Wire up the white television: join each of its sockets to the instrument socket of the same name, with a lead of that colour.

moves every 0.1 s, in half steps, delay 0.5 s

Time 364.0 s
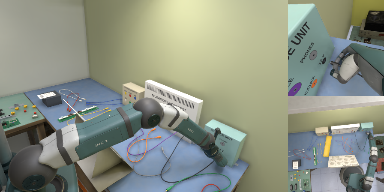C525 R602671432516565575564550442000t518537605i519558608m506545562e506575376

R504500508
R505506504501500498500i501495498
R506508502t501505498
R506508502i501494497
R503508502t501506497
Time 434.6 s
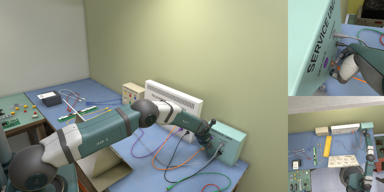C525 R595669449511565576550562440000t519536607i518557609m507545563e504580384

hold
hold
R489500489t500515490i503485490
R476500479500500500500t500513492i503486492
R470500476498496499500t500509494i502490494m500500499
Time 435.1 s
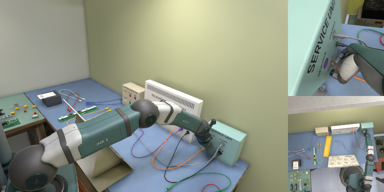C525 R595669449511565576550562440000t518536606i518557609m507545563e504580384

R471500479497488495500t501508495
R474502487493480489500t501509495
R478504495491474485500
R480504500490470484500t500507496i500492495
R480504502490470484500t500504498i500495497
R480502502490470484500m500500501
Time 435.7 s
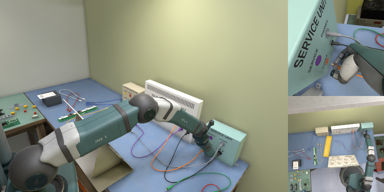C525 R590669445510565575552561440000t517536606i519557609m507545562e502572383

R480504502490470484500t501504498m500500502
R480504502488470483500
R480502500488470483500
R480502500488472483500
R480504502488472483500
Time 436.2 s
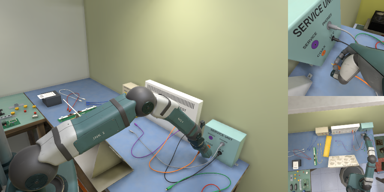C525 R584670444501571571574547452000t516536606i518557609m507545562e500567382

R480504502488472483500
R480502502488472483500
R480502502486472482500t501504498m500499501
R480504502486472482500
R479504504486472482500
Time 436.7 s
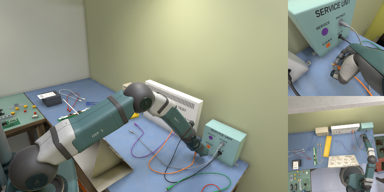C525 R578672444494579562591529471000t516536606i519556609m507545564e498564382

R480504502489474481500
R485508503491480485500
R489514501493486489500
R494522501497492495500
R497528500
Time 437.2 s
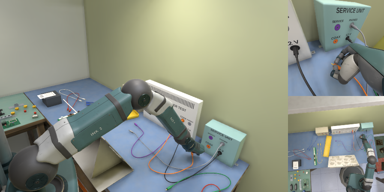C525 R573673443494587549599510494000t516536606i519556609m507544565e497562383

R500528500
R500522500500500500500
R500512500
Rt501504498
Rt501505498
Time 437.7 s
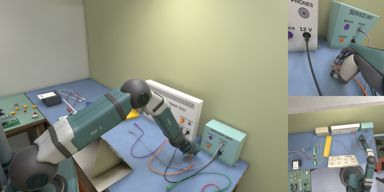C525 R570677444497591542600500508000t516536606i519556609m507544565e497564384

Rt501506498i501494497m500501499
Rt501507497
Rt501505498i501495497
Rt500502499i500498499m500499500
Rt500499500i500501500m500499501
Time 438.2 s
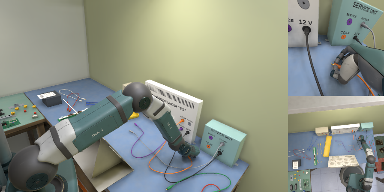C525 R570681444497591542600500508000t517536606i519556609m507544565e498566385

Rt500496502i500503500
Rt500494502i500506500
Rt499490500i498511499m500500504
Rt499493499i498508499m500500506
Rt500494499i499504499m500500506
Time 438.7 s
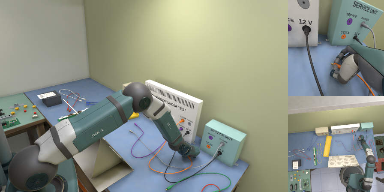C525 R570681444497591542600500508000t517536606i519556609m507544564e498566385

Rt501500500m500500505
Ri500499500m500500504
R498498499t500502500
R501490496t500501500
R500480490
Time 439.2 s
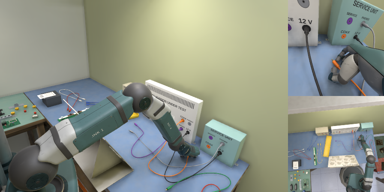C525 R570681444497591542600500508014t517526606i517567608m507544569e498566385

R498476480500502500500
R495478473500504500500
R495484468500504500500
R495490468500504500500
R496496479
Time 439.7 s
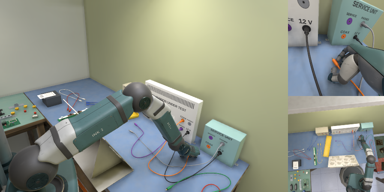C525 R570680443497591542600500508013t517527606i517566608m507544574e497564384

R501498493
hold
hold
R498500499507506501500t500497500i500503500
R497500498516512500500
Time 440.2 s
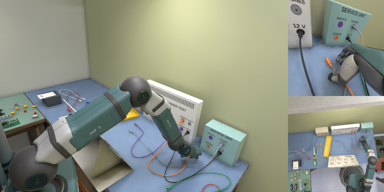C525 R569675436498591542600500505013t517527606i517566608m507544574e496558381

R497500498521516499500
R497502498523518500500
R500502497521516499500
R500502497518514499500
R498500499
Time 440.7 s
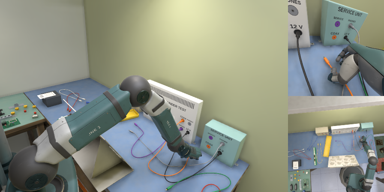C525 R569675435501588547600499500016t517525606i517568608m507544574e496558380

R500500500503502500500
hold
R500500500
R500500503
R505504517500498500500
